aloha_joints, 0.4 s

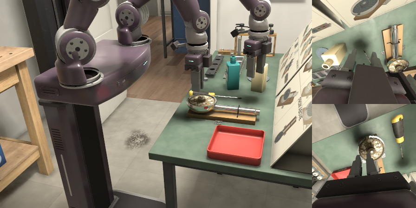R joints -40 27 19 104 0 30 49, 348 55 120, 0 0 -100, 13 99 0, 18. L joints 3 42 8 87 0 44 -32, 519 213 125, -1 0 -100, -48 -88 1, 45. Torso joints 726. Base. Camera 618 -926 577, -36 82 -45, 93 37 -7
[0.051, 0.736, 0.132, 1.523, 0.002, 0.760, -0.553, 0.48, -0.706, 0.463, 0.324, 1.822, -0.008, 0.530, 0.847, 0.19, 0.726, 0.000, 0.000, 0.000]

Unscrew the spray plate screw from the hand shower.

[0.051, 0.736, 0.132, 1.523, 0.003, 0.760, -0.552, 0.48, -0.754, 0.517, 0.298, 1.741, -0.006, 0.576, 0.910, 0.19, 0.726, 0.000, 0.000, 0.000]
